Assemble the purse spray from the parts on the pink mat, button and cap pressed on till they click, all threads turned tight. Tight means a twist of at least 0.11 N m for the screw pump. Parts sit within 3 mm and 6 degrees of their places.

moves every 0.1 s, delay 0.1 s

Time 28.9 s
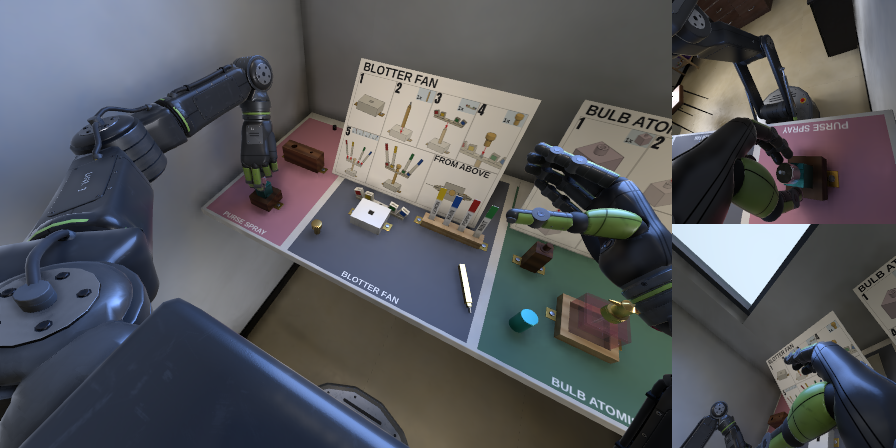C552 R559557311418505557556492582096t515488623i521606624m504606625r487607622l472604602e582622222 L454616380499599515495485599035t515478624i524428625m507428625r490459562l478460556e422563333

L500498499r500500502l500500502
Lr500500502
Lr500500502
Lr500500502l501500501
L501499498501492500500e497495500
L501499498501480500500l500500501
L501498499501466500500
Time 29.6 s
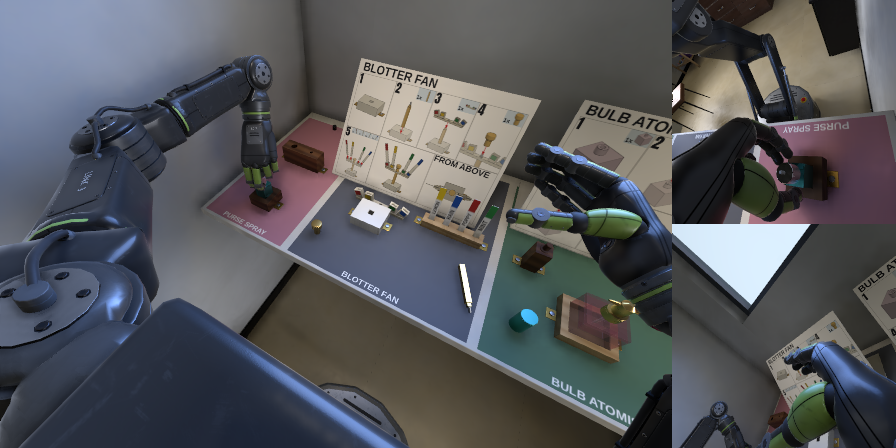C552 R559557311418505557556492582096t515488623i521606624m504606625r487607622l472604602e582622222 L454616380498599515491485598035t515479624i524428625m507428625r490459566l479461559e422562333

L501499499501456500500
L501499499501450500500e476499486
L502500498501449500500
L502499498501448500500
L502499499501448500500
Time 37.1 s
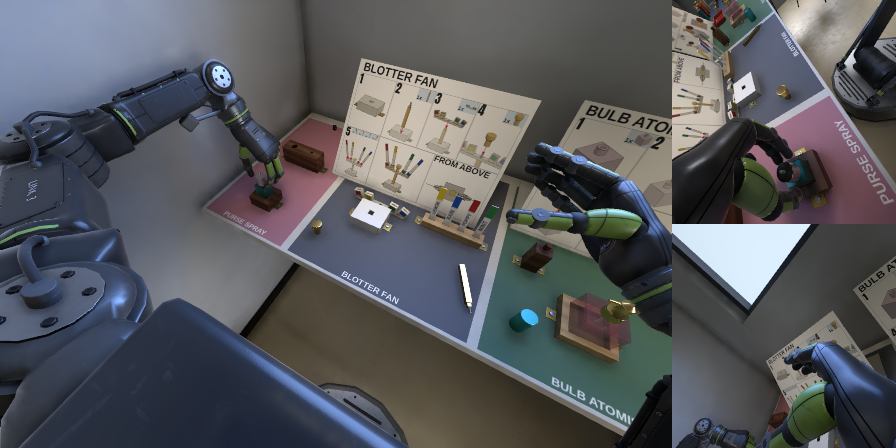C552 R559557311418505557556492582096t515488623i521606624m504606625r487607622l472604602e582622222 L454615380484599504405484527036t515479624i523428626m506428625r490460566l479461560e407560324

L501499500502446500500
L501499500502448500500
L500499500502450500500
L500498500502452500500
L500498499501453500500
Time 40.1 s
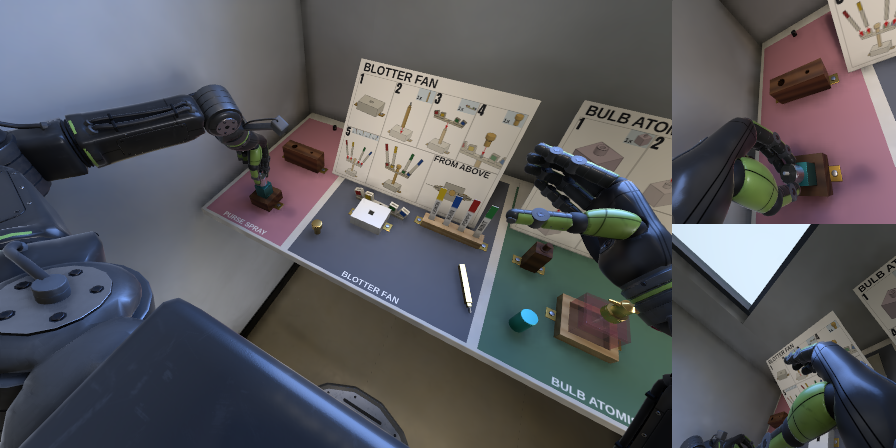C552 R559557311418505557556492582096t515488623i521606624m504606625r487607622l472604602e582622222 L454614381498599485485485402017t515472625i524439626m506440625r490460559l479460554e395555314

L502501496498549499500t502484495l500499498
L501501495499548499500r500499499
L501501495499548500500r499499499l500499499
L500501495498547500500
L500501495498549500500e514506515
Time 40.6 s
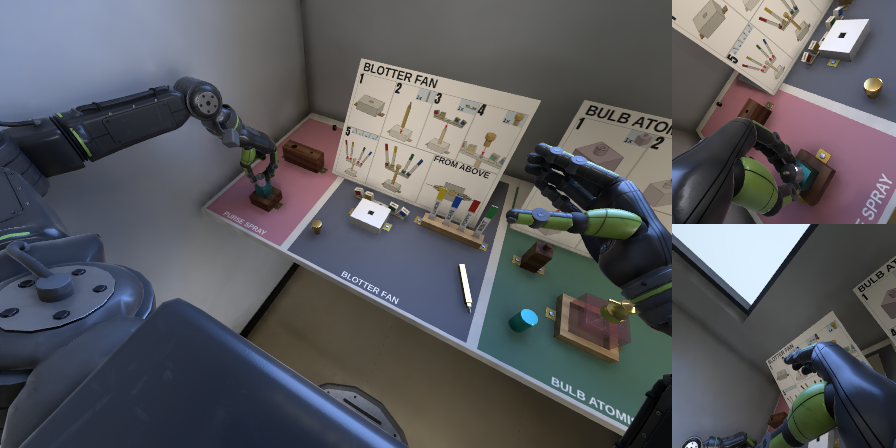C552 R559557311418505557556492582096t515488623i521606624m504606625r487607622l472604602e582622222 L455614381487599493415485450017t515472624i524439626m506440625r490459557l478459551e395555313

L499501496498551500500r500499499
L498500496498554500500
L498500496498554500500
L498499497498554501500
L497499498498554501500
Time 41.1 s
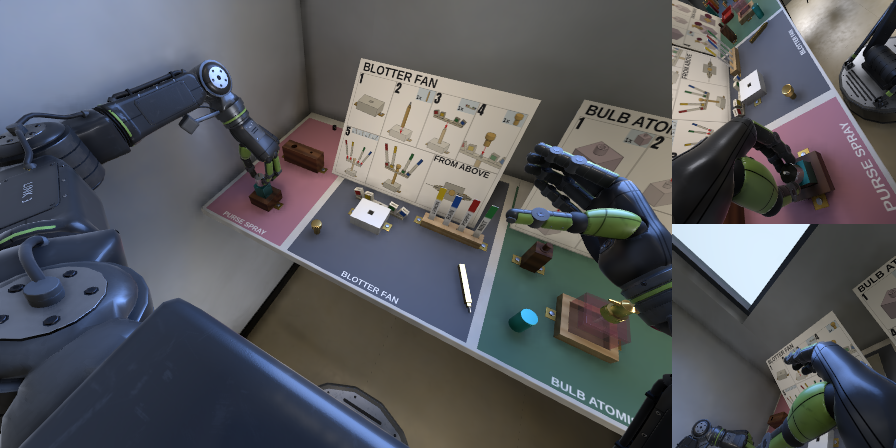C552 R559557311418505557556493582096t515488623i521606624m504606625r487607622l472604602e582622222 L455615380487599507410485541017t515472624i524439626m506440625r490458556l478459551e405560323

L497499498499554501500e531501521
L497498498499554501500
L497498499499554501500
L497498500499553501500e519496510
L498498500500546500500e512490508
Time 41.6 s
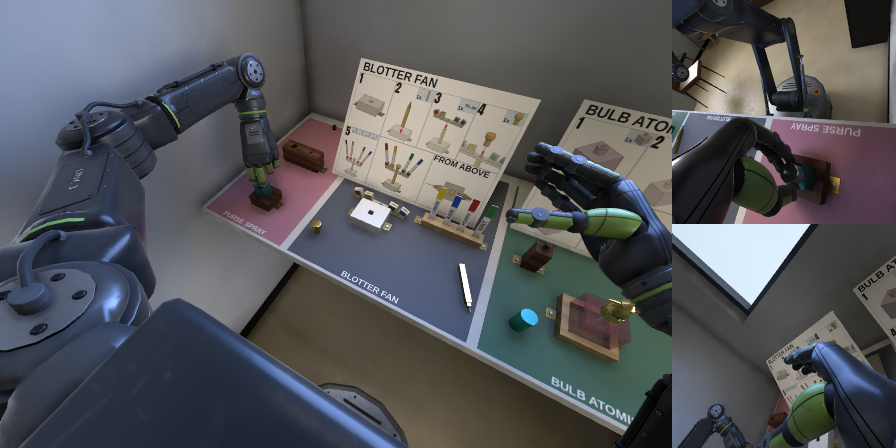C552 R559557311418505557556493582096t515488623i521606624m504606625r487607622l472604602e582621222 L454615380499599515486485598017t515471624i524439626m506440625r490458556l478459551e420561333

L498498501500536500500t502486496r500499499
L499498501500523501500t501493499i499506499m500503499r500499500e504492502
Lt500501500i500499500m500500499r500501500
Lt500503500i500498500m500498500r500501500
Lt500505500i500496500m500496500
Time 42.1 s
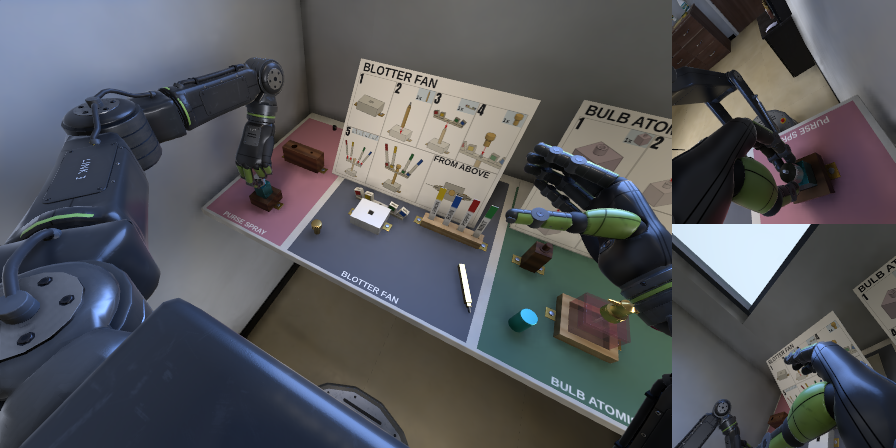C552 R559557311418505557556492582096t515488623i521606624m504606625r487607622l472604602e582622222 L454615380505599514531485594019t514472624i524437626m506438625r490458556l478459551e423557335

Lt501508500i500490499m500489500r500501502l500501501
L500498499t501504500i499491499m500489499r500501503l501503503
Li499495499r500501507l501502505
Li499500500m500499500
Li500501500r500500504l500500503
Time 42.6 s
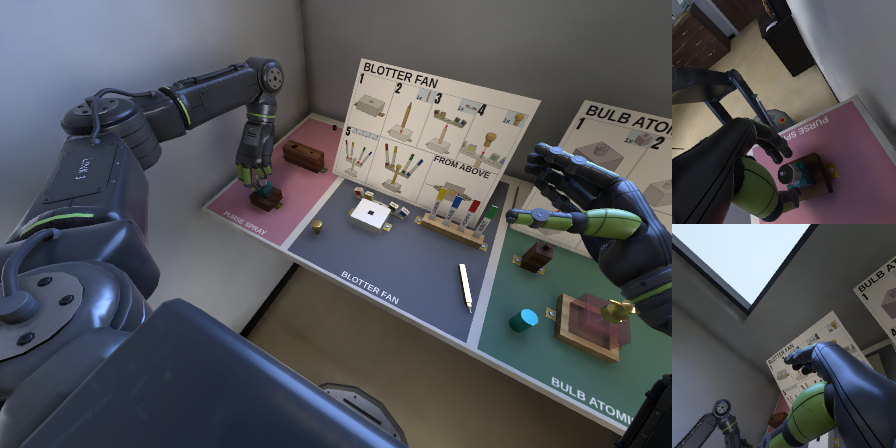C552 R559557311418505557556492582096t515488623i521606624m504606625r487607622l472604602e582622222 L454615380505599515530485594036t515478624i523427625m506426625r490460561l479461555e423557335

Lr500500502
Lm500501500r500500502l500500502
Lr500500502
Ll500500502
L500499499500494500500
L501499498501483500500
L502499498501469500500
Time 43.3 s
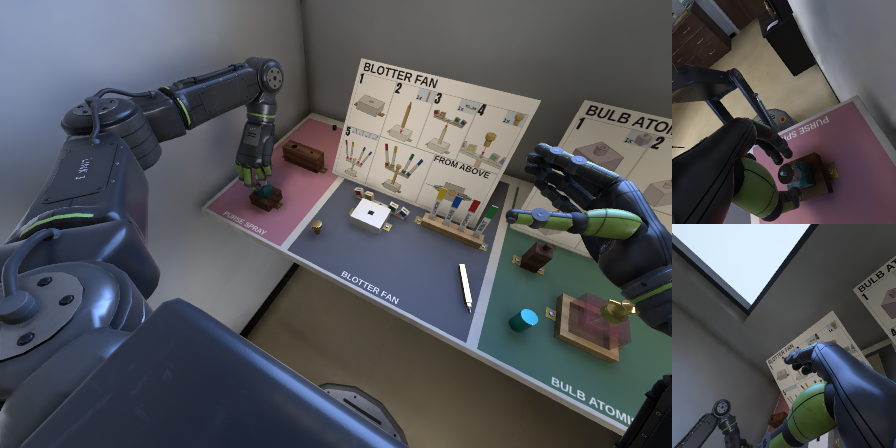C552 R559557311418505557556492582096t515488623i521606624m504606625r487607622l472604602e582622222 L454615380504599515527485595035t515478624i523428625m506428625r490460566l478461559e423557335

L501499498501456500500
L501499499501449500500
L502499499501447500500e479499488
L502499499501446500500
L502499498501446500500
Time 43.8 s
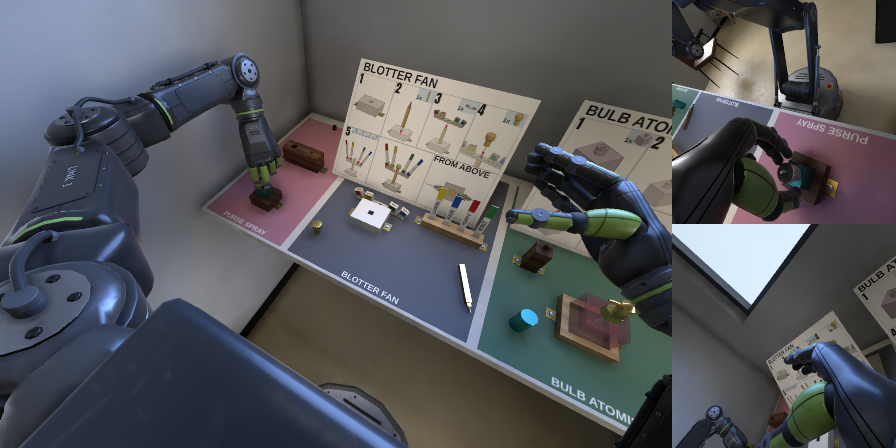C552 R559557311418505557556492582096t515488623i521606624m504606625r487607622l472604602e582622222 L454615380492599514452484586035t515478624i523428625m506428625r490460566l478461560e417559331

L502500498501447500500
L501500499502446501500
L501499500502446501500
L501499500502446500500
L501499500502448500500
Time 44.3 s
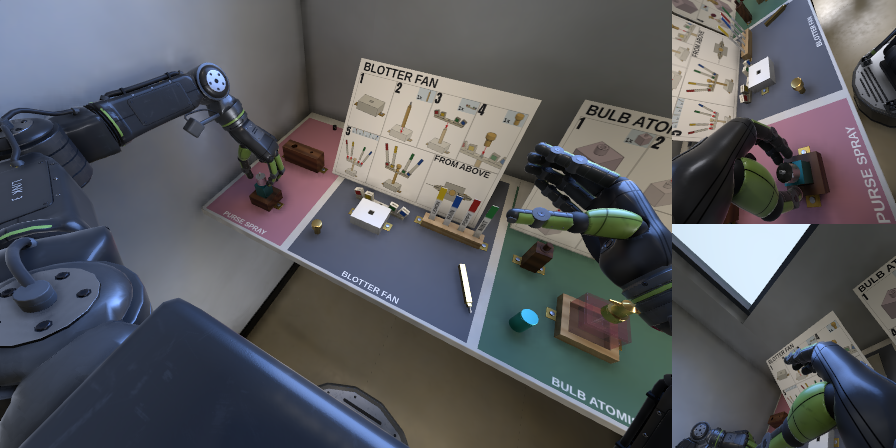C552 R559556311418505557556492582096t515488623i521606624m504606625r487607622l472604602e582621222 L454615380483599500402483506035t515478624i523428625m506428625r490460566l478461560e402557321

L500499499502451500500
L500499499501453500500
L500499499501454500500
L500498500502455500500
L500498500502454500500
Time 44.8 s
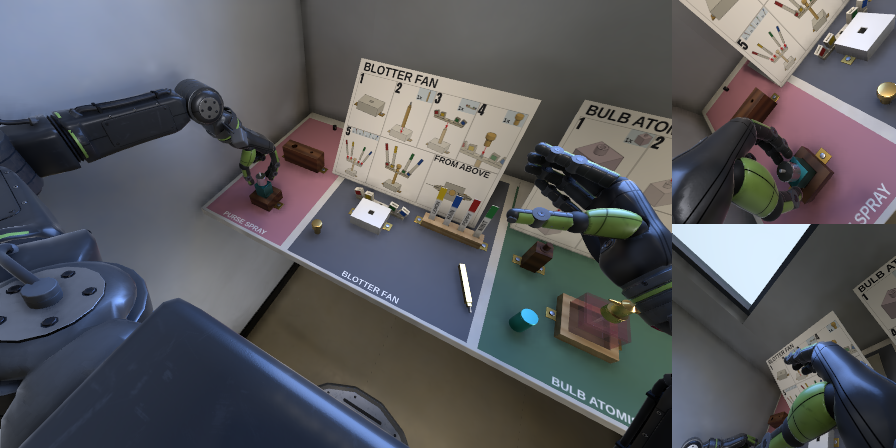C552 R559556311418505557556492582096t515488623i521606624m504606625r487607622l472604602e583621222 L454615381490599488434484426035t515478624i523428625m506428625r490460566l478461560e394554313

L499497500501453500500e503498506
L499497500501451501500
L499497500502448501500
L500499499501454500500
L500498499501464500500i500501500m500501500
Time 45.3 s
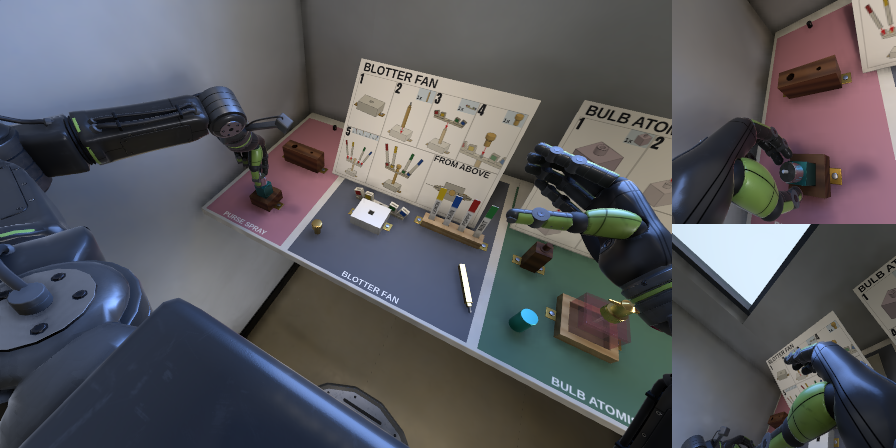C552 R559557311418505557556492582096t515488623i521606624m504606625r487607622l472604602e582622222 L454615381503599485515484402035t515478624i523428625m506428625r490460566l478461560e397554316

L500498499500477501500t500496500i500505500m500505500
L500498498500490501500
Lt500496500i500505500m500505500
Lt500496500i500505500m500505500
L501499499i500505500m500505500
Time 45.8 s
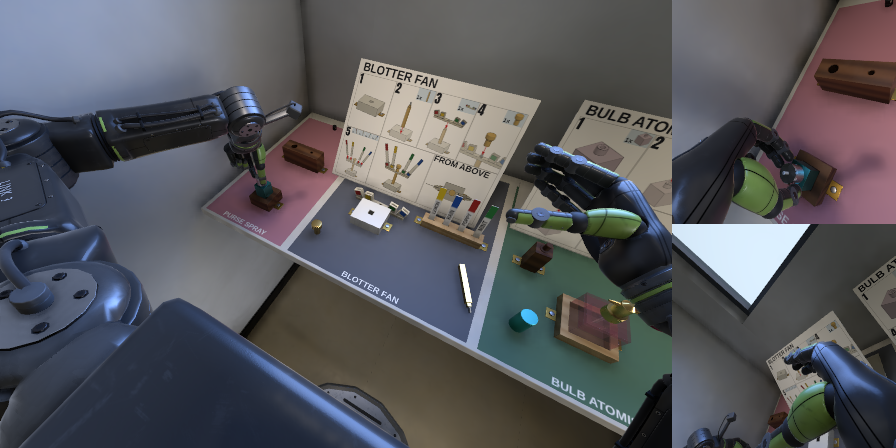C552 R559557311418505557556492582096t515488623i521606624m504606625r487607622l472604602e582622222 L454615380508599487549484414026t515474624i523433625m506433625r490460566l478461560e401556320

Lt500496500i500505500m500505500
Lt500501500i501500500m500505500
Li500499500m500502500
Lt501493499i499504499m500502499l501500499
Lt501486497i499507498m500503498r500500497l501499497
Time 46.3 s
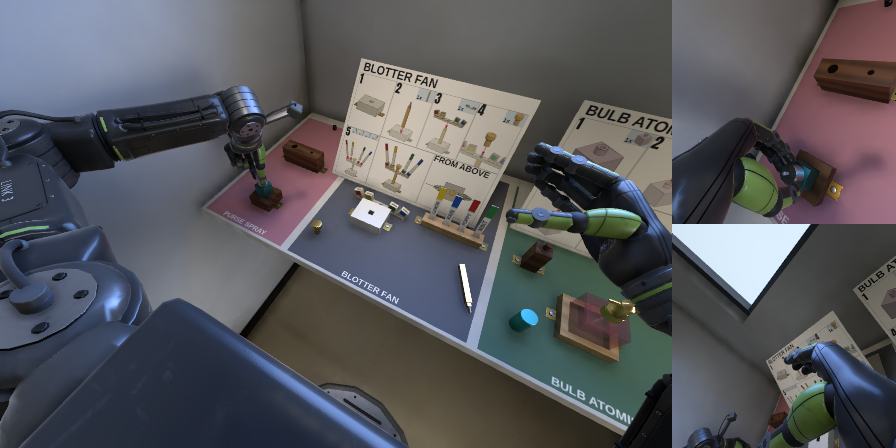C552 R559557311418505557556492582096t515488623i521606624m504606625r487607622l472604602e582622222 L454615381508599486549484414021t515474624i524436626m506439626r490460566l478461560e401556320

Lt501489498i499505499m500502499
Lt501490497i499505498m500504498r500500497l501500497
L500499499500507500500t501489497i499506498r500500497l500500498
L500499499500518500500m500505498l500500498
L501499498499531499500r500500497l500500498
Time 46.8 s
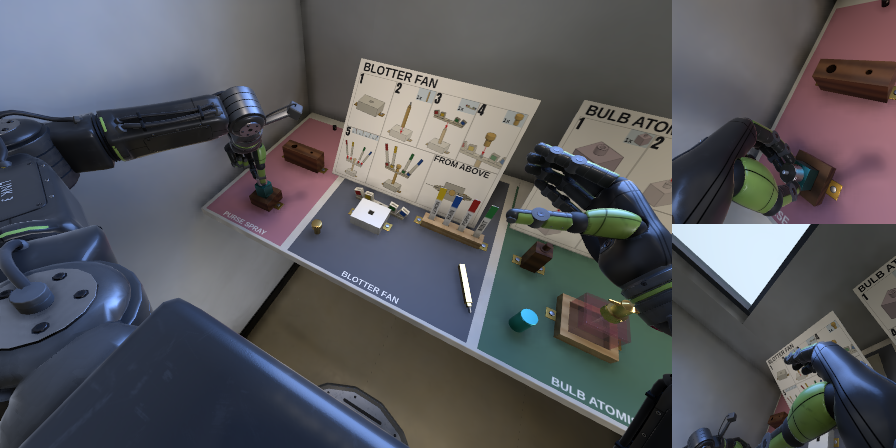C552 R559557311418505557556492582096t515488623i521606624m504606625r487607622l472604602e582622222 L454615381507599486546484413018t515471624i524437625m506439625r490460562l479461556e400556320

L502500498498544499500r500500497l500499498
L502500498499550499500t500488497i499507498l500499498
L502501497499550499500t501487496m500506498r500499498l500499498
L502501497499548500500t501485496i499508498
L502501496499546500500r500499498l500499499
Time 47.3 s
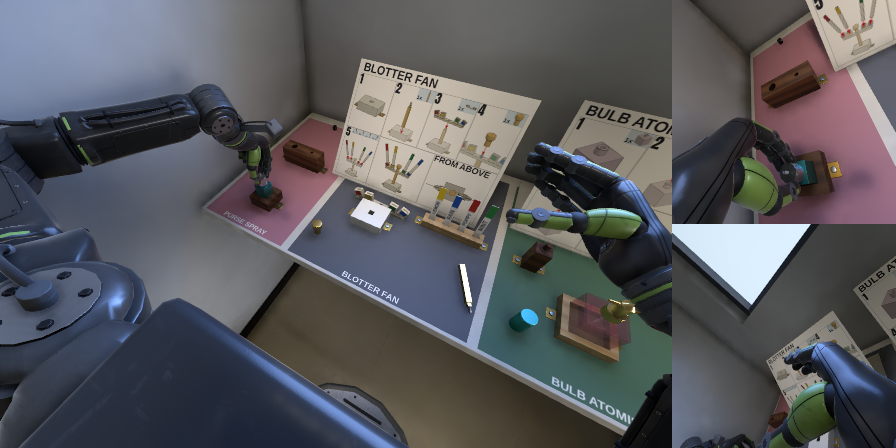C552 R559557311418505557556492582096t515488623i521606624m504606625r487607622l472604602e583622222 L454615381496599485472484405018t515471624i524437625m506439625r490460558l479459552e394554313

L502501496498545499500r499499499l500499499
L501501495498546499500m499507497r499499499
L501501495498547499500e510502513
L501501495498549500500
L500500496498552500500r500498499
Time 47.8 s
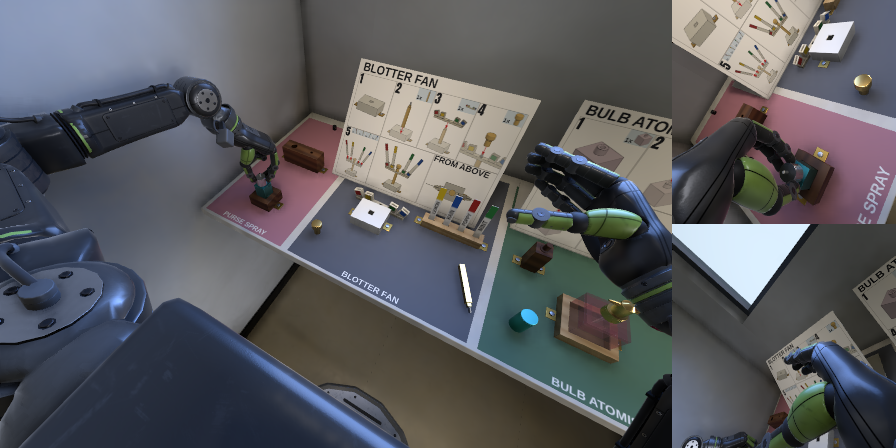C552 R559557311418505557556493582096t515488623i521606624m504606625r487607622l472604602e582622222 L455615381486599494411485457017t515470624i524438625m506439625r490458556l478458551e396554315

L499500496498554500500
L499500496498554500500
L498499497498554500500
L498499497499554500500
L498499498499553501500e529500518
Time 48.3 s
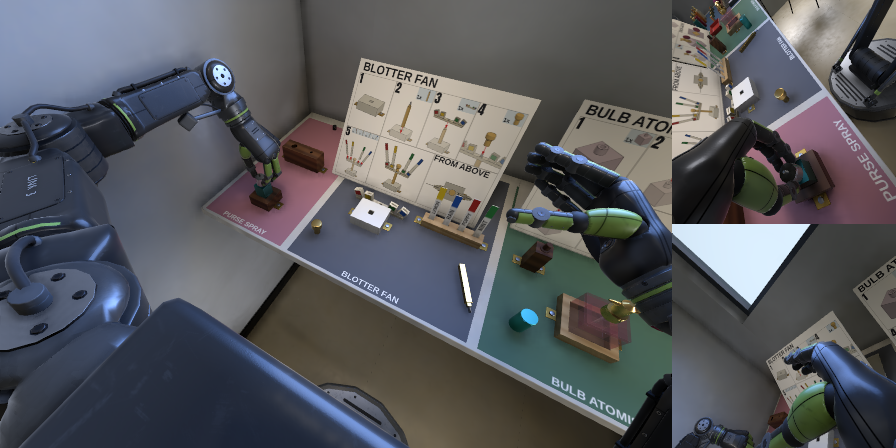C552 R559556311418505557556493582096t515488623i521606624m504606625r487607622l472604602e582621222 L455615380488599508415485550017t515470624i524438625m505439625r490457556l478458551e409558326

L498499498499554501500
L497498499499554501500
L498498499499554500500
L498498500499546500500i498509497
L499498500500535501500t501487496
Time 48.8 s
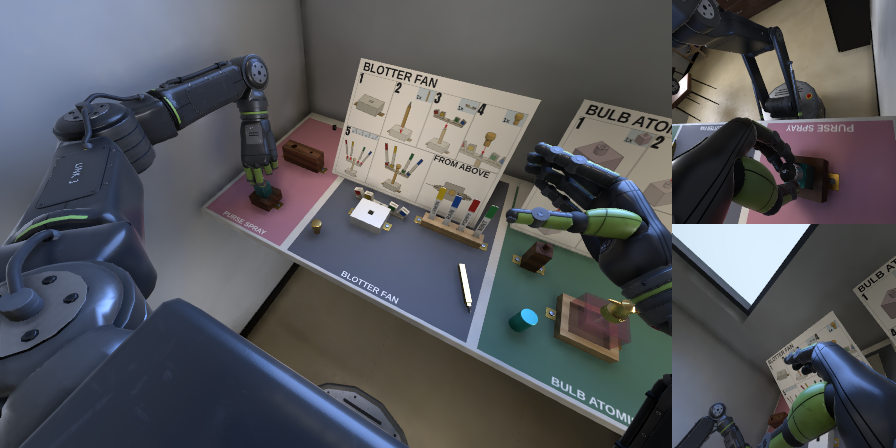C552 R559557311418505557556492582096t515488623i521606624m504606625r487607622l472604602e582621222 L454615380500599516496484599017t515470624i524437626m505439625r490457556l478458551e421558334

L500498500500521501500t501494499i499504499m500503499e505495503
L500498500500509500500t500501500i501500500m500500499
Lt500503500i500498500m500498500
Lt500505500i500496500m500496500
Lt501508500i500491500m500491500r500502502l500501502
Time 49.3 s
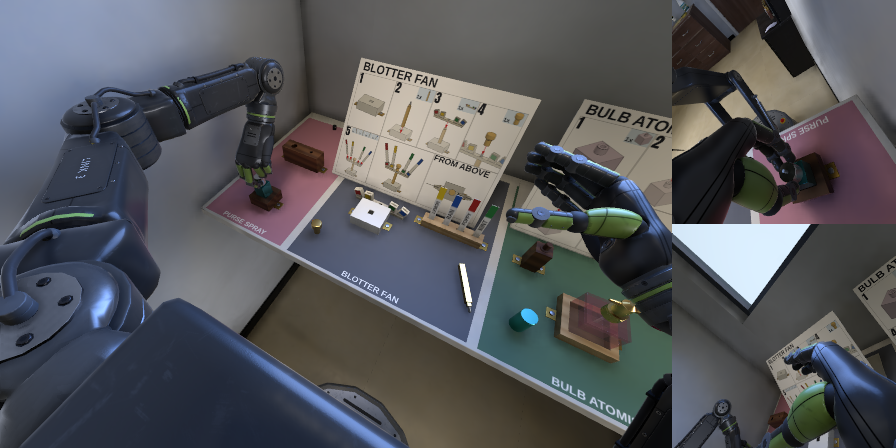C552 R559556311418505557556492582096t515488623i521606624m504606625r487607622l472604602e582621222 L454615380505599514531485594020t515471624i525436626m505437625r490457556l478458551e423557335

Lt500505500i500493500m501490500r500501504l500501503
Lt500503500m501494500r500502507l501502506
Li499500499m501499500
Lr500500503l500500503
Lr500500502l500500502
